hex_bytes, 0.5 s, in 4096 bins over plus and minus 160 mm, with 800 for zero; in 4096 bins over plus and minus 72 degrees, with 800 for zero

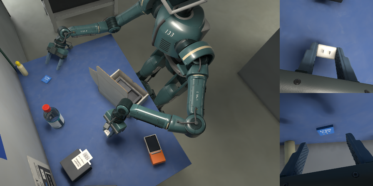R -425 1073 718, -36 67 -65, 87 0 -49, 71. L -68 1017 300, -37 88 -29, -61 0 79, 33. Base. Camera 1136, 8 89 46, 100 -9 0

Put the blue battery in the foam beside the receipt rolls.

7BF7E39E88087FA8015BD7FF8077FF800800800C34800800800
